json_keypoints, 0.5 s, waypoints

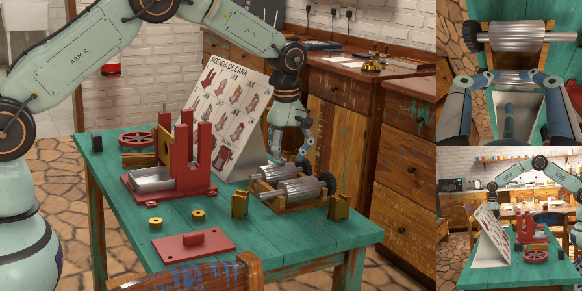R 601 5 97, 9 0 -100, -88 47 -8, 66, tips 0 -28 146, 24 14 146, -58 33 147. Base. Camera -23 -994 540, 38 86 -34, 92 -39 2
{"arm": {"points": [590.5, 5.5, 216.9, 639.1, -15.2, 100.8, 563.3, 25.8, 93.9], "thumb": [0.0, -28.5, 146.4], "index": [24.4, 14.4, 146.3], "middle": [-57.8, 33.4, 146.8]}, "base": [0.0, 0.0, 0.000]}

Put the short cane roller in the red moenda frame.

{"arm": {"points": [590.1, 7.8, 161.4, 638.7, -11.8, 45.2, 563.0, 29.2, 38.6], "thumb": [0.0, -28.6, 146.4], "index": [24.9, 14.2, 146.2], "middle": [-57.8, 33.6, 146.9]}, "base": [-0.1, 0.0, 0.000]}
